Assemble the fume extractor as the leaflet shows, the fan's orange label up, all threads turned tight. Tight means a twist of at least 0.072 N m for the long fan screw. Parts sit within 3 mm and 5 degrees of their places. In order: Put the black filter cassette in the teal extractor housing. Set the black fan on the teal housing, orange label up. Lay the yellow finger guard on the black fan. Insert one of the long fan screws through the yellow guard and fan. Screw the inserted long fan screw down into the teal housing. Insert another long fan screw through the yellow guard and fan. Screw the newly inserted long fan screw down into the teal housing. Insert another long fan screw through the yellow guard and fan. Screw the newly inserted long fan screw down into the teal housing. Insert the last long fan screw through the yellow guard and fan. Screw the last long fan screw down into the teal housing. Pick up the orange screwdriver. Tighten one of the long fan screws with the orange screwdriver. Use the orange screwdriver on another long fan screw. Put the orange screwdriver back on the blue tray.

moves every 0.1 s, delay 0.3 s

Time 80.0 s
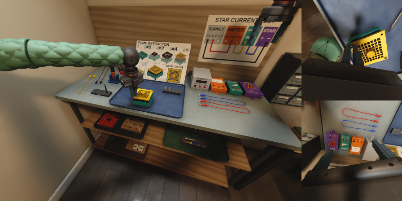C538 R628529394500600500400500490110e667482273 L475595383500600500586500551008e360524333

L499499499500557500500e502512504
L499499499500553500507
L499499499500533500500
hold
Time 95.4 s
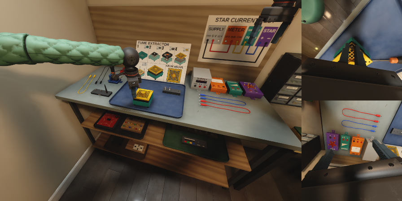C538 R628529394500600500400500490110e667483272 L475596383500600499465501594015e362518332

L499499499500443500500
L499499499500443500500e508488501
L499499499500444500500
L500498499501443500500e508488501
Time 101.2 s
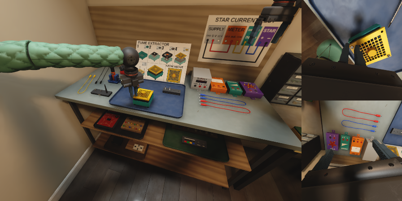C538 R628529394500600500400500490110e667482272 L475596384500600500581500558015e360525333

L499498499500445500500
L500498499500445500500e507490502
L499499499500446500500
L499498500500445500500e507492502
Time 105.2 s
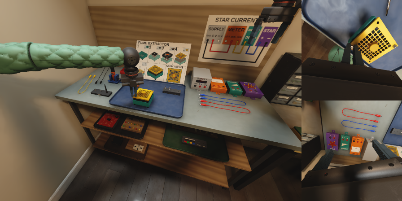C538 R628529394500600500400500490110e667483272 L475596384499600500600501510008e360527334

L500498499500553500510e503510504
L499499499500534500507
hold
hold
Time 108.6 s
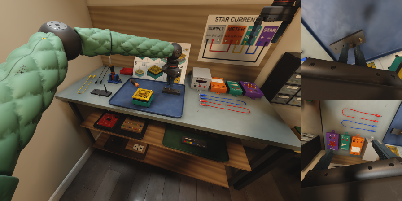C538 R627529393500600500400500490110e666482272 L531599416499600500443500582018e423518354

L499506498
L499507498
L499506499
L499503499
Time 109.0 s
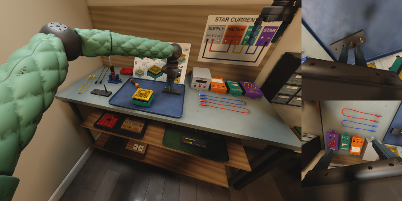C538 R627529393500600500400500490110e666482272 L531600416500600500443500582018e422519355

hold
hold
L499499499500500500489
hold
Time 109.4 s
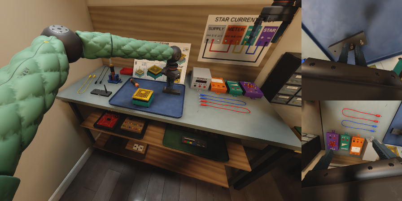C538 R627529393500600500400500490110e666482272 L531602416500600500443500582018e422521355

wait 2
L499496499
L499484498
L497472498501497500500e505490498
L488467496501483500500e497482495
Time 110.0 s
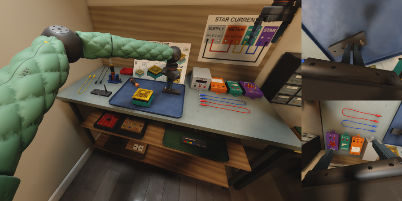C538 R627529393500600500400500490110e666482272 L531603416500600499443500582008e422521355

L477470493500467500500e488479492
L468477492500456500500e482480491
L466486491500452500500e481483491
L465490491500450500500e480483490
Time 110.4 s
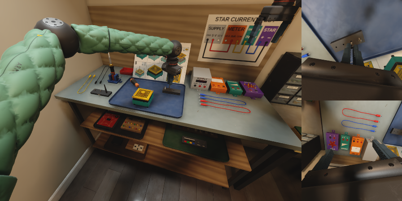C538 R627529393500600500400500490110e666482272 L529594415500600500435500576008e420515353

L466490491500450500500e481482489
L466490490500450500500e482482488
L466490490500450500500e483481487
L466491490500450499500e484481486
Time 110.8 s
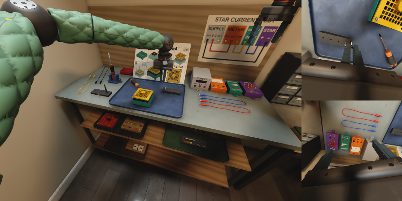C538 R627529393500600500400500490110e666482272 L516587412500600500402500518008e410504348

L466492491500451499500e486482486
L465494491500450500500e487483486
L466496491499451500500e490483487
L468498491500453500500e492484487
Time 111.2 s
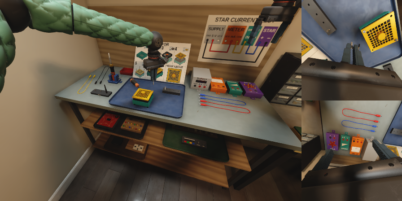C538 R628529393500600500400500490110e666482272 L502584409500600500415500447008e400493341

L471501491500457500500e494487489
L478508493500468500500
L487512496500482500500
L494510498500492500500
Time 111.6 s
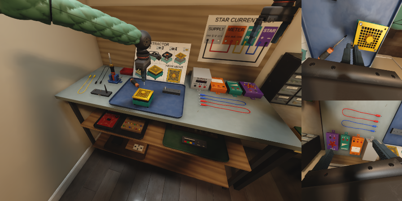C538 R628529394500600500400500490110e666482272 L488583405500600500472500404008e393483332

L498503499500497500500
hold
hold
hold
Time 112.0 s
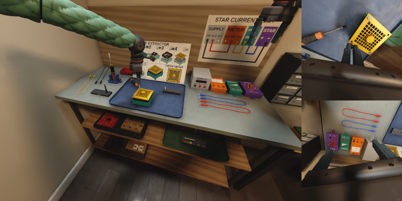C538 R628529394500600500400500490110e666482273 L482587404500600500504500400008e391481330

hold
L500500499
L500501499
L500501499
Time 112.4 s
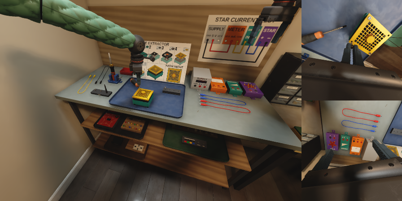C538 R628529394500600500400500490110e666482272 L481587404500600500505500400008e390481330

L499502499
L499504499
L499505499
L499503499
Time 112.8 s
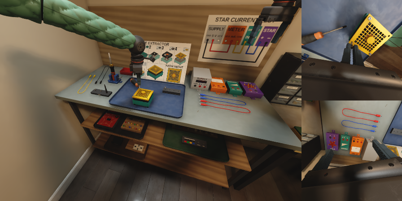C538 R628529394500600500400500490110e666482272 L482588404500600500505500400008e391481330

hold
hold
hold
L499504499
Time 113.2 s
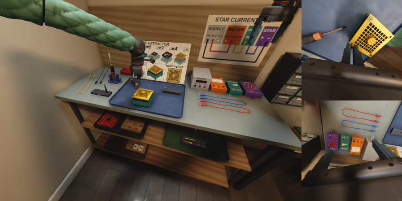C538 R628529394500600500400500490110e666482272 L482590404500600500505500400008e391483331

L499510499
L499513499e508509509
L499511499500504500500
L500505499500523500500
L500500499500544500500e490525511
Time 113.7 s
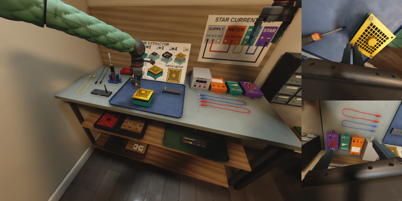C538 R628529394500600500400500490110e666482273 L482592404500600500505500400008e391484332

L499500499500554500500
L499499499500557500500e489527510
L499499499500557500500
L500499499500557500500e492526509
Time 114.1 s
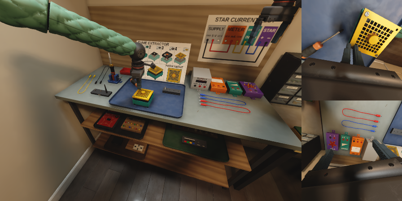C538 R628529394500600500400500490110e666482272 L482595404500600500473500404008e389488334

L499499498499557500500e494524509
L499499498499556500500
L500499498500556500500e494524508
L499499499500556499500e496522507
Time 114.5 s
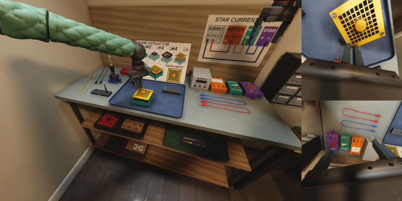C538 R628529394500600500400500490110e666482272 L482595404499600500410500456008e383497336

L500499499500558500500
L499499498500556500500e499521508
L499499498500557500500
L500499498500558500500e500519507
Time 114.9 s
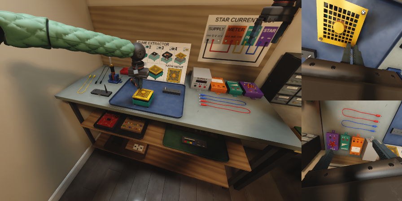C538 R628529394500600500400500490110e666482272 L482595404500600500407500537008e379505338

L500499498499557500500
L500499498499556500500e500518506
L499499499500556500500
L499499499500556500500e502516506
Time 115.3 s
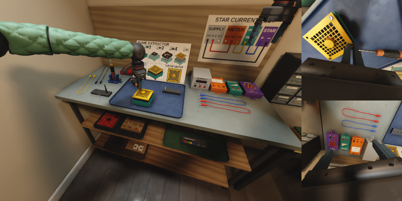C538 R628529394500600500400500490110e667482272 L482595404500600501466500594008e376512339

L499499499500557500500
L499499499500556500500e503515506
L499499498500556500500
L499499498500557500500e501513504
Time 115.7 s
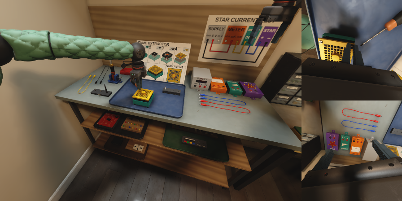C538 R628529394500600500400500490110e667482272 L482595404500600500546500589008e374518340

L500499499500557500500
L500499499500557500500e503514505
L499499499500557500500e502512504
L499499499500553500507
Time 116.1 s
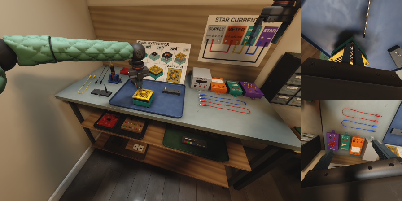C538 R628529394500600500400500490110e667482272 L482596404500600500597500526008e373523340

L499499499500533500500
hold
hold
hold
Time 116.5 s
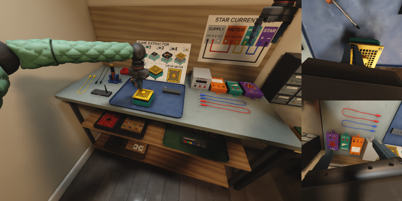C538 R628529394500600500400500490110e667482272 L482596404500600500585500447008e372527341

hold
L499498498500477499500e505497502
L499498499500454499500
L499497499500445500500e508494503
L500499499500444500500e508493503
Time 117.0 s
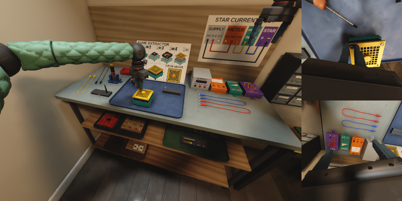C538 R628529394500600500400500490110e667482272 L482596404500600500578500438015e372528341

L500498499500442500500
L499498499500442500500e507493502
L499499499500443500500
L499498499500444500500e508492502
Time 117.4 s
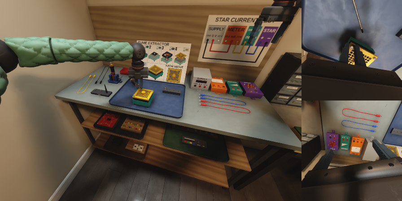C538 R628529394500600500400500490110e667482272 L482596404500600500600500506015e373524341

L499498499500444500500e508489501
L499498499501443500500
L500499499501443500500e509491502
L499498499500444500500
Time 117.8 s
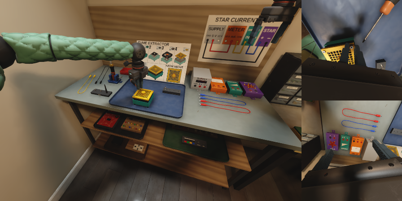C538 R628529394500600500400500490110e667482272 L482596404500600500561500579015e374520340

L499498498500443499500e510490502
L499499499500443499500
L499498499500444500500e511489502
L499498499500444500500e512486501
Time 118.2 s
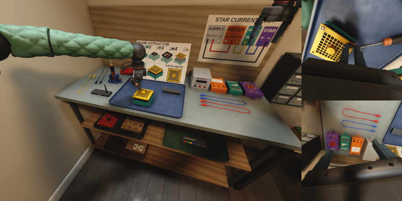C538 R628529394500600500400500490110e666482272 L482595404500600500483500599015e376514339

L499497499500444500500
L500499498500443500500e512489501
L499499499500443500500e514487501
L499498499500443500500
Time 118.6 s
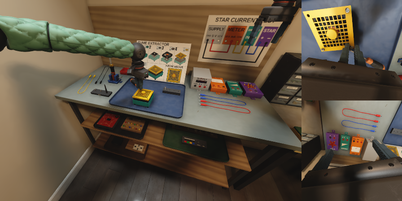C538 R628529394500600500400500490110e667482272 L482595404500600500415500553015e378507338

L499498499501444500500e514485500
L500498499501444500500
L499498499500443500500e517484500
L499499499500444499500
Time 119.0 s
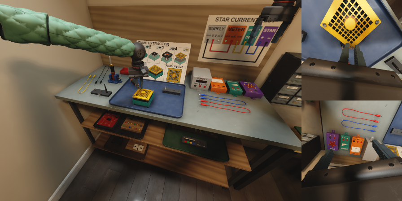C538 R628529394500600500400500490110e666482272 L482595404499600500404499472015e382500337

L499498499501445499500e519483499
L499498499500447500500
L499498499500466500500
hold
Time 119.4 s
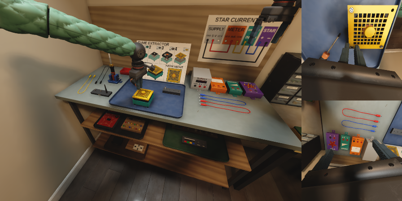C538 R628529394500600500400500490110e666482272 L482595404500600500455500410015e387491335

hold
L499498499500500500485
hold
hold
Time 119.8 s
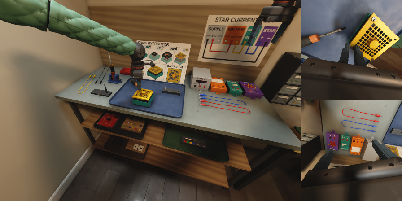C538 R628529394500600500400500490110e666482273 L482595404500600500505500400015e391486333

hold
L499499498500504500500
L499499498500523500500e498513507
L499499498500544500500
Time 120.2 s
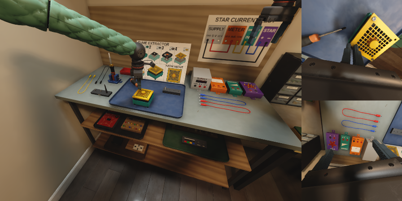C538 R628529394500600500400500490110e666482272 L482595404500600500505500400008e391486333

L500499499500555500500e489527511
L499499499500558500500
L499499499500557500500e491526509
L499499499499556500500
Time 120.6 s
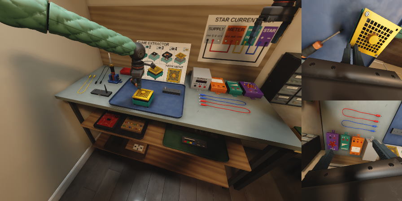C538 R628529394500600500400500490110e666482272 L482595404500600500473500404008e388489334

L500499498499556500500e495524509
L500499499500556500500
L500499499500556500500e496522508
L499499498499558500500
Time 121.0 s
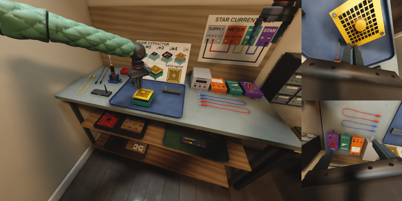C538 R628529394500600500400500490110e666482272 L482595404499600500410500456008e382498336

L499499498499556500500e497521507
L499499499500556500500
L500499499500556500500e499518506
L499499498500556500500
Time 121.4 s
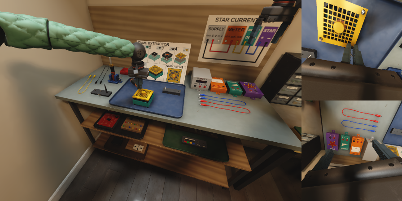C538 R628529394500600500400500490110e666482272 L482595404499600500407499538008e378507338

L499499498500556500500e500518506
L499499499499556500500
L500499499500557500500e502516506
L500499499500557500500
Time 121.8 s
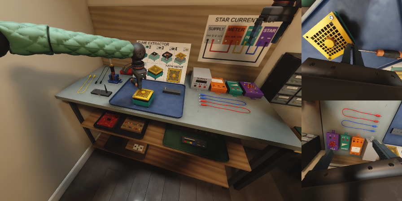C538 R628529394500600500400500490110e666482272 L482595404500600501466499594008e376513339

L500499499500558500500e502516506
L499499498500556500500
L499499498500556500500e502514505
L499499499500556500500
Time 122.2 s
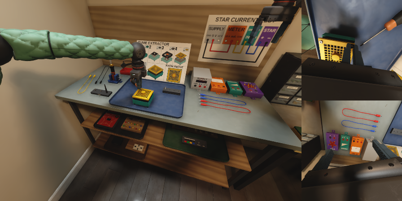C538 R628529394500600500400500490110e666482272 L482595404500600500547500588008e374518340

L500499499500557500500e503514505
L499499498499556500500
L499499498499556500500e504512505
L500499499500553500510
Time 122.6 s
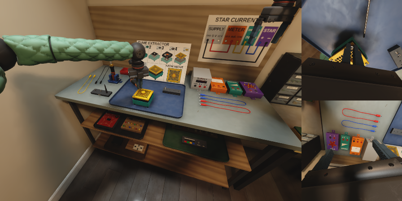C538 R628529394500600500400500490110e667482272 L482595404500600500597500525008e373524341

L500498499500533500507
L499498499500513500500
L499498499
hold
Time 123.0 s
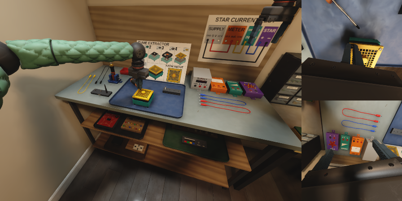C538 R628529394500600500400500490110e667482272 L482595404500600500585500447012e372527341

hold
hold
hold
L499499499500477500500e505497502
L499499499500454500500
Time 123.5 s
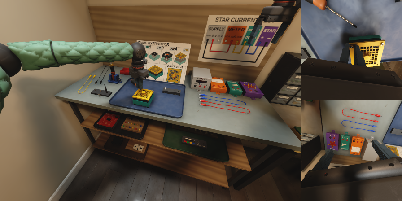C538 R628529394500600500400500490110e667482272 L482595404500600500578500438015e372528341

L499498499500444500500e506493502
L499498499500444500500
L499498499501443500500e505493501
L500499499501444500500e507493502
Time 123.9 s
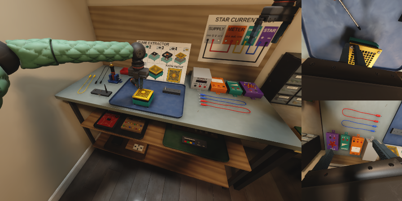C538 R628529394500600500400500490110e666482272 L482595404500600500597500476015e373526341

L500498499500443500500e508492502
L499498499500443499500
L499498499500443500500e508492502
L499499499500443500500
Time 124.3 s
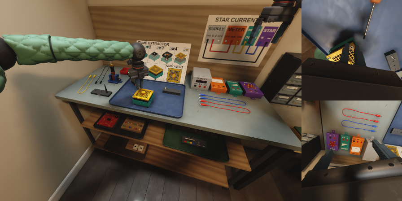C538 R628529394500600500400500490110e667483272 L482596404500600500583500556015e373522340

L500498499500443500500e510489502
L499499499500443500500
L499498499500443500500e510489502
L499499499500444500500
